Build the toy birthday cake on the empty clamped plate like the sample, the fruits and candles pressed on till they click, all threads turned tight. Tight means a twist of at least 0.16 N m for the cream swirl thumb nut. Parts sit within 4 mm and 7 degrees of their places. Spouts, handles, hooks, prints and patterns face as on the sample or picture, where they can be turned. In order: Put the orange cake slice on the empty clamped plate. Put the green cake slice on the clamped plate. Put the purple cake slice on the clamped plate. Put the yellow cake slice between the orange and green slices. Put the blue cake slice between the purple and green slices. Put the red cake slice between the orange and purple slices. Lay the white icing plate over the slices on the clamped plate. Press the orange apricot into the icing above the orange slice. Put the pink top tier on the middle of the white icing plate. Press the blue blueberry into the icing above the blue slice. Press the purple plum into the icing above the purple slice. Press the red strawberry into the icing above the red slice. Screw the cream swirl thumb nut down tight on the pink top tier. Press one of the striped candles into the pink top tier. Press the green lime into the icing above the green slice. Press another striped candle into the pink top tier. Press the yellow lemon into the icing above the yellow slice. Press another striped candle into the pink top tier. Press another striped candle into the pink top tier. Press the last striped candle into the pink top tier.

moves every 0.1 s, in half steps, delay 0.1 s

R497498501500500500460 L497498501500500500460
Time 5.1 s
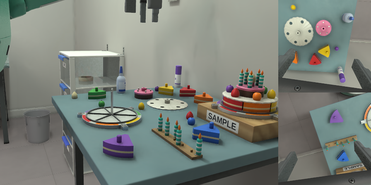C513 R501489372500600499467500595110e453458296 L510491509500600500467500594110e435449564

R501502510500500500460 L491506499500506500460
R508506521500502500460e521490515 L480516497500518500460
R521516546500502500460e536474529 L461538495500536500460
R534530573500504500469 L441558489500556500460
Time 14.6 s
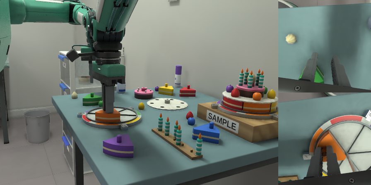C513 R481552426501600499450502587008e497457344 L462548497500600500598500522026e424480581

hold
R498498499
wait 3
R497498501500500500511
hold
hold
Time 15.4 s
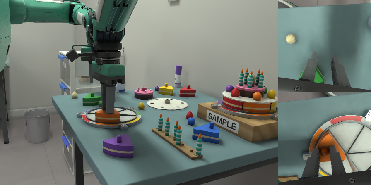C513 R481552426501600499450502587019e497457344 L462548497500600500598500522026e424480581

hold
R498494499 L499498494
R498478499 L498498480
R502466489500506500500 L496496457
R507466466500516500500 L494494426
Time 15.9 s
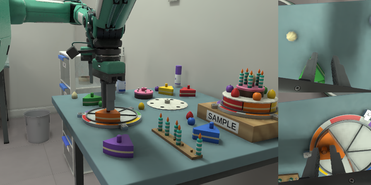C513 R481550426501600499451502587019e496457344 L462548494500600500598500522026e425480580

R513472433500528500500 L496494408
R523484399500544500500e437542371 L496500412
R528494376500554500506 L497508437
R529500367500558500500e394576356 L497514467
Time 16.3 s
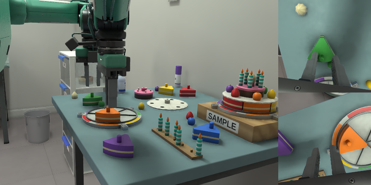C513 R485545410501600499474501596019e487459326 L461547477500600500598500521026e438480568

R528502376498556499500 L496514491
R522508396498548499500
R516512425498534499500
R511516460498520499500
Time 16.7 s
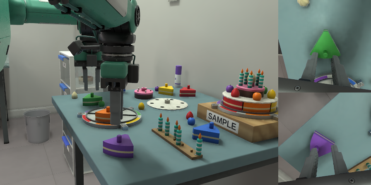C513 R490546386500600499510501599025e465473300 L461550475500600500598500522026e442482565

R504516486
hold
hold
hold
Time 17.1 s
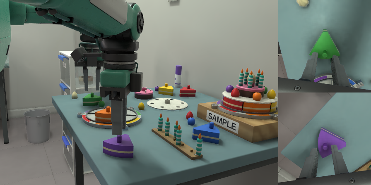C513 R491549382500600499516501599025e460476297 L461550475500600500598500522026e442482565

hold
hold
L498498503
hold
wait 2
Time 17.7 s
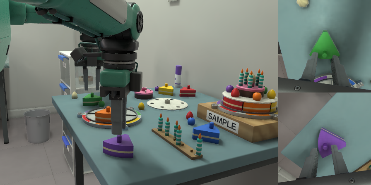C513 R491549382501600499516501599025e460476297 L461550475500600500598500522026e441482565

R499498502 L497510501
L497520501
L499524502
L499520502
L497516501e502504497
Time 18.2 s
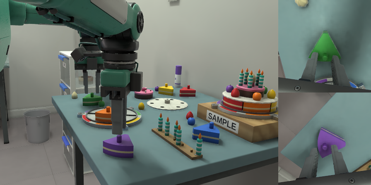C513 R492549383501600499516501599025e461476297 L461553475499600500598501522026e441485565

L497510501501500498474
hold
L497498501500500500500
hold
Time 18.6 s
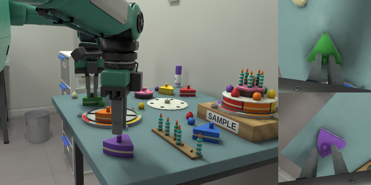C513 R491549382501600499516501599025e461476297 L461556475500600500598500522009e442485565

L499496502
L500482500500496500500
L505464496500488500500
L523452479500464500500
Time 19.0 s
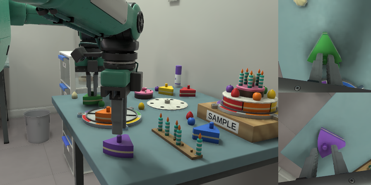C513 R492549383501600499516501599025e461476297 L461553475500600500597500524009e442484565

L542448463500438500500
L556458448500418500500
L565470441501404498500e545488436
L569482439501400498500e543490435
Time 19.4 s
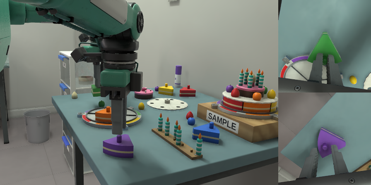C513 R492549382501600499516501599025e461476297 L471544466499600500575501566009e447480558

L569488439499398497500e540496433
L566494440499398497500e537500429
L565496441499402497500e532502433
L557500451499416497500e527506437
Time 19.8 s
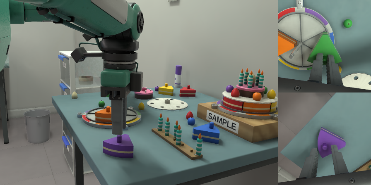C513 R491549383501600499516501599025e461476297 L486542453499600501511499599009e456479543

L543504461498434499500e520510453
Re503498502 L524510477498460499500e508510472
L510514492499484497500
hold
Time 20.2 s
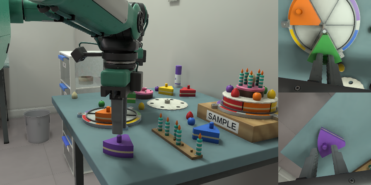C513 R491549383501600499516501599025e461475297 L494544446499600500471500596009e460480533

L497500501
hold
hold
L499504502
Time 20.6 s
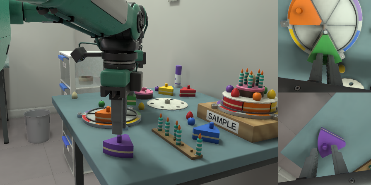C513 R491549383501600499516501599025e461475297 L494545446500600500471500596009e460481532

L499510502
L499518502
L497522501
L497524501
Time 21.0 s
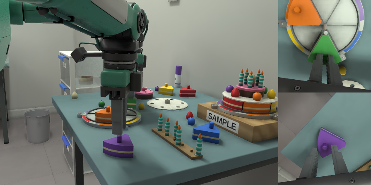C513 R491549382501600499516501599025e461475297 L494548446499600500471499596009e460482532

L497520501
L499516502
L497510501
L497506501
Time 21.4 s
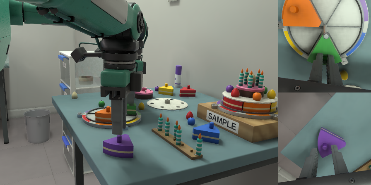C513 R491549382501600499516501599025e461475297 L494553446500600500471500596009e460485532

L497502501
hold
hold
R497508501
R497518501
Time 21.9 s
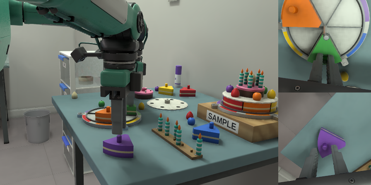C513 R491549383501600499516501599025e461475297 L494553446500600500471500596009e460486532

R497524501e507512504
R499522502e507516504
R499516502e505510503
R499508502500500500474 L499500502500500500511
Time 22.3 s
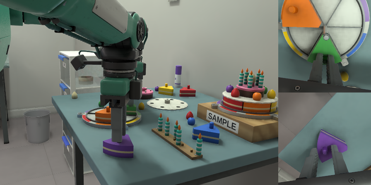C513 R491554383500600499516501599025e462477298 L494553446500600500471500596009e460486532

hold
hold
hold
R496496502 L496496502
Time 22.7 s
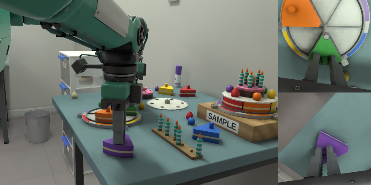C513 R492555383500600499516501599008e462478298 L494553446499600500471500596020e460486532

R495484508500506500500 L498482503
R492470521500516500500 L501466513498498499500
R483458546500538500500 L515456540498490499500e491474530
R473448573500560500500 L530456573500482500500e481472545
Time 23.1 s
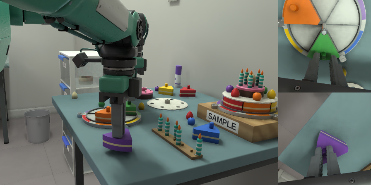C513 R491551385500600499524501597008e463477299 L495549448500600500470500595020e460484533

R470444594500574500500 L545468599500476500500e475482560
R467444602500580500500 L550486613499472502500e470494559
R465446605500584500500e581450593 L552496620500470500500
R463450602500586500500e572452599 L552502617500470500507
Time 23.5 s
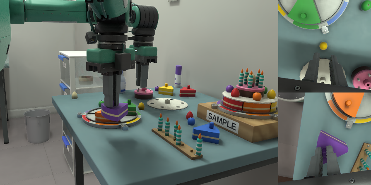C513 R485540405500600498570501571008e478468312 L505544469499600499453500588020e455480545

R464446603503586499500e563440607 L553498615501470498500
R463454602503584499500e553446608 L549508618500470500500
R464458603500584500500e547446614 L551506619500470500500
R466464604500586500500 L552506617501470498500
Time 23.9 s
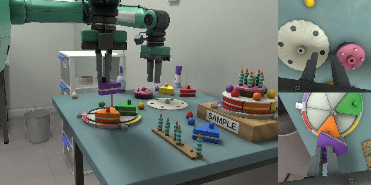C513 R478530426500600499598500518008e492457334 L516545493499600499435500576027e449480555

R467478598500582500500 L551506614501472498500
R470496585501572498500 L549506611501472498500
R477526559501550498500 L541508594500476500500
R487552532503528499500e516516550 L531512571502482501500
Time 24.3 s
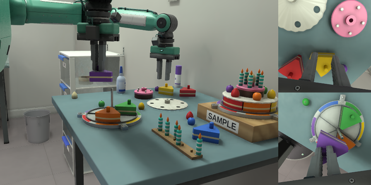C513 R472528446501600498593499464008e499448359 L527547517499600499421500561027e445482560

R494570510502512501500 L516514538503490499500
R498570499 L507512511
R499554497 L499508502
R498530499 L498502499
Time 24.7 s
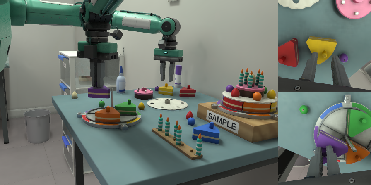C513 R471542448500600499590499456008e502453368 L531550525499600500417499556027e445484560

hold
hold
R498498499
hold
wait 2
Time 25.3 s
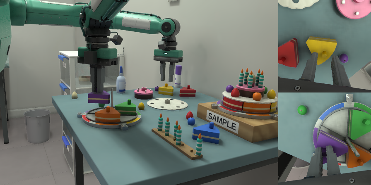C513 R471544448500600499590499456008e503456368 L531550525499600500417499556027e445484560

R498500499
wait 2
R497498498
hold
R498498499
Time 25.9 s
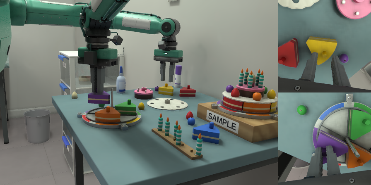C513 R471544448500600499590499456008e503456368 L531550525499600500417499556027e445484560

R500500500 L497504501
R498506499 L497512501
R498514499 L497520501
R498520499 L497522501
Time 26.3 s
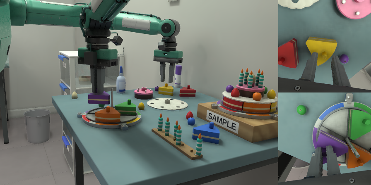C513 R471545448500600499590499456008e503457368 L531552525499600500417499556027e445485560

R498524499501498498500 L497518501
R497522501 L498510499
R497518501e503510511 L498504499
R498514499e502504504
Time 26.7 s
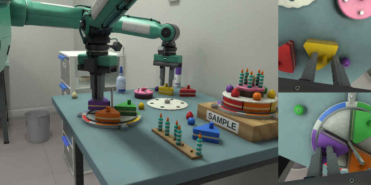C513 R471550448501600499590499457008e504460369 L531556525499600500417499556027e445487560

R498508499
R498504499
hold
R500500500
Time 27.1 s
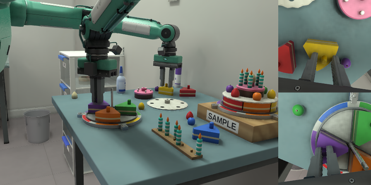C513 R471552448501600499590499457008e504460370 L531556525499600500417499556027e445488560

hold
hold
hold
R498498499500500500511 L498498499500500500473
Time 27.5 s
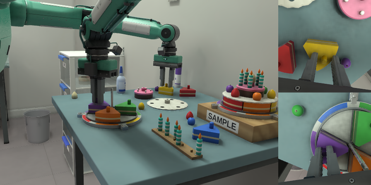C513 R471553448501600499590499457008e504460370 L531556525499600500417499556027e445488560

hold
hold
hold
R497490501
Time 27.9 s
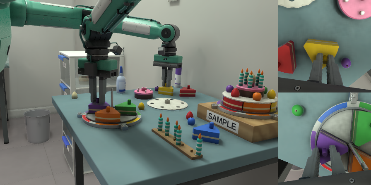C513 R471552448501600499590499457019e504460370 L531556525499600500417499556009e445488560

R498476499
R505452496
R516426489
R537418478 L497490498500502500500
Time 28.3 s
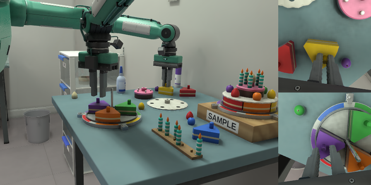C513 R472546448501600499590499457019e503458368 L531556525499600500417499556009e445488560

R560432464500498500500 L495474492500506500500
R582460452e477492420 L495458471498522499500e507478493
R599486444500496500500 L489450439500546500500e512472484
R608506440 L483454409500566500500e521476473
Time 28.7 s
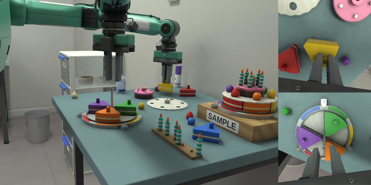C513 R486534440500600500591499458019e499452353 L530550521500600500424500565009e445485560

R611518439498496499500 L481462394500578500500e524486465
R608522440498496499507 L479470390500584500500e528490459
R607522442498496499500 L473476389500586500500e525494459
R607522442500496500500 L469478391500586500500e528494456
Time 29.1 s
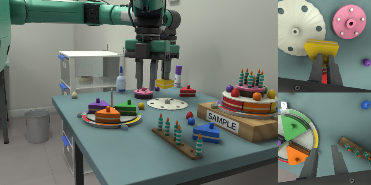C513 R509537427500600499592500461026e495458339 L526543499500600500471499596009e450481554

R608522440501496498500 L466480392500588500500e527494453
R607526442499496497500 L461486393499588502500e524494454
R606526443 L457488395499586502500e521498454
R593522452498496499500e507522504 L453486398497588501500e522498453
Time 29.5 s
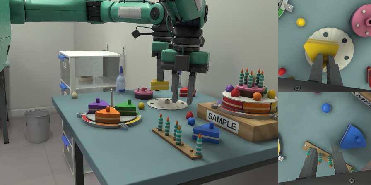C513 R532543414500600499593500464026e493463333 L519540476500600500534500594009e455479545

R574522461e509516508 L448490399500588500500e522500453
R548518476e508508510 L444490401500586500500e523498451
R519520488 L438496403500586500500e519506451
R504512500 L437498404497586501500e518506448
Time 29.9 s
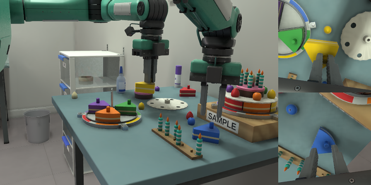C513 R546548406499600499594500465026e494467333 L508538455500600501583500555009e459478535

R498504503501500498500 L435504408497586501500e517506447
L441514421500576500500
L453520435500560500500
L469526459500538500500
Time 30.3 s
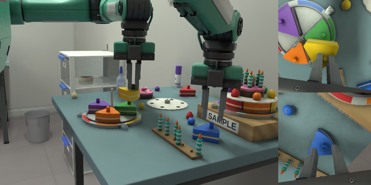C513 R547549406500600499594500465026e494468333 L496540436500600500600500500009e463479524

L485526483500518500500
L495516497
hold
L497500501
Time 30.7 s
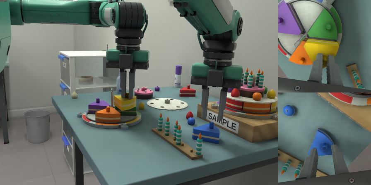C513 R547549406500600499594500465026e494468334 L493545432500600500599500488009e464482520

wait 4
R498496503
hold
hold
hold
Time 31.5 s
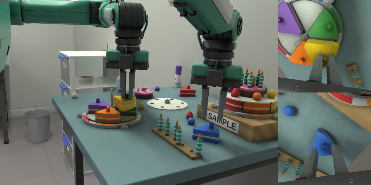C513 R547549406500600499594500465026e494468334 L493545432500600500599500488009e464482520

R497508501 L497502501
R497518501 L497510501498502499500
R497524501 L497518501
R499520502 L499522502
R499514502 L499522502
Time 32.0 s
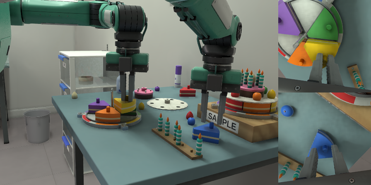C513 R546552406500600499594500465026e494469334 L493547432500600499599500487009e464484520

R497508501 L497520501
L497516501
L497512501
hold
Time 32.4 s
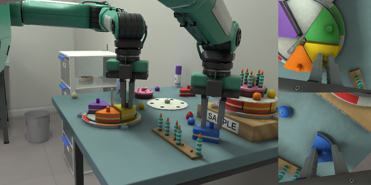C513 R547555406500600499594500465026e495470335 L493552432500600500599500487009e464487520

L497502501
hold
hold
hold
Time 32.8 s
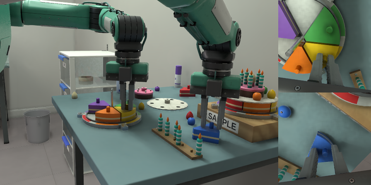C513 R547555406500600499594500465026e495470335 L493553432500600500599500487009e464487520

R497498501500500500473 L498498503500500500511
hold
hold
R499496502
L499490502
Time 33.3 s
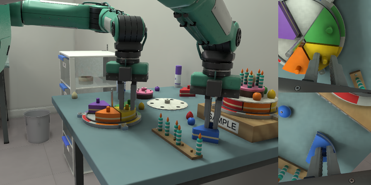C513 R547555406500600499594500465009e495470334 L493553432500600500599500487020e464487520

L501476506500496500500e501486498
L512462522500484500500e498476515
Re502502504 L530456547500468500500e494474532
L546460574500450500500
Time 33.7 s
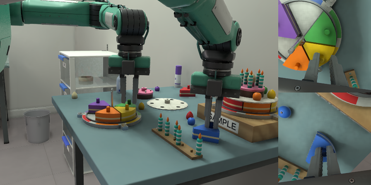C513 R547555406500600499594500465009e495470335 L495548435500600500600500495020e463484521

L559470591500438500500
L563488599500432500500
L567494601500430500500
L565498600500430500500e485500540
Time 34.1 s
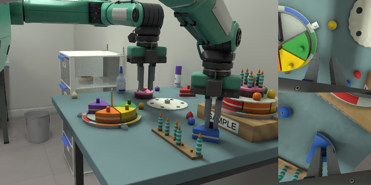C513 R547555407500600499594500465009e495470335 L508543454500600500592500539020e460482532

L565500600500432500500e489500533
R493490503500498500500 L565500600501432498506e490502527
R489478510500494500500 L565502600501430498500e492506521
R476462530498482499500 L565500600501430498500e494504513
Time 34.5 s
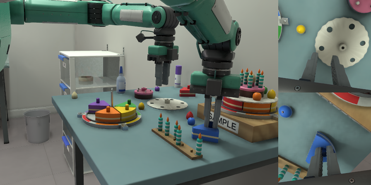C513 R546554407500600499594500466009e495470335 L523544475500600500562500579026e457482540

R455452557498466499500 L565500600500430500500e499504506
R437448579500452500500 L565502600500432500500e502504497
R424450587500446500500 L565504600501432498500
R417454587500442500500 L565506597501432498500
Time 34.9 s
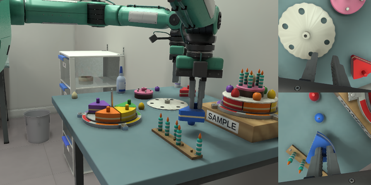C513 R537545419500600499600499492009e496466338 L537544496499600500515500599026e456482542

R411456586500440500500e516474550 L563508596501432498500
R407458581502438501500e513470551 L556510584501440498500
R400460574501438503500 L545514568501452498500
R395464566499440502500 L527516543501470498500
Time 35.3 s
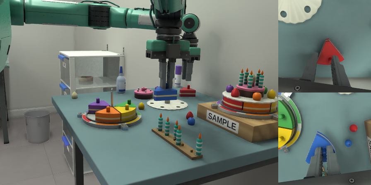C513 R519536437501600499594499535009e499460347 L550547515499600500469500595026e459484537

R389466561500438500500 L512516519501486498500
R385472556500440500500 L502512504
R387482550500442500500
R405502540499450502500e511494554 L496500500
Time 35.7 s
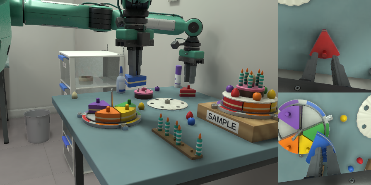C513 R496530449501600499569500572009e501455358 L553550519500600500460500592026e461487531

R432524526501466503500e510506541
R459546512501480503500
R483560504
R496556500
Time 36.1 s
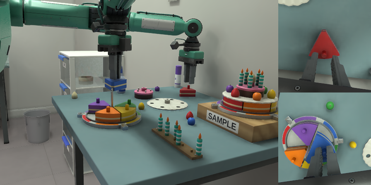C513 R483537454500600499551501586009e503456367 L553550519500600500460500592026e461487531

R500540500
R497520501
hold
hold
